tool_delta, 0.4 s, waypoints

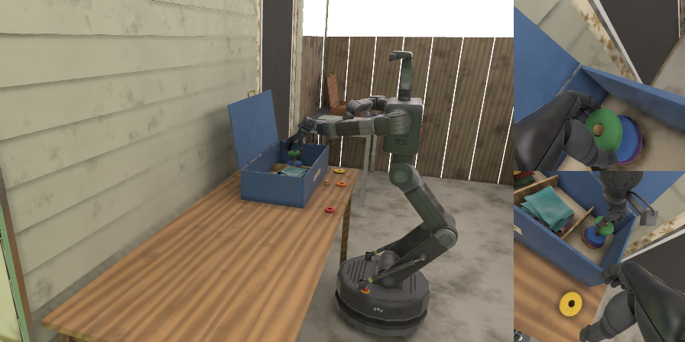R 509 595 2368, 20 98 -7, -92 21 34, 87, tips 15 -4 124, 21 98 125, 4 98 125, -12 98 122, -28 98 106. L 244 670 2407, 0 100 0, 70 0 -71, 75, tips 15 -3 125, 21 -92 125, 4 -93 125, -12 -89 121, -27 -91 109. Base. Camera 1572, 0 31 95, 100 -1 0

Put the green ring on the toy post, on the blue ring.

R500500500500500500499t500500500i500500500m500500500r500501500l500500500 L501500532500500500485t501484500i499509500m500504500r500501500l500500500 B500500500
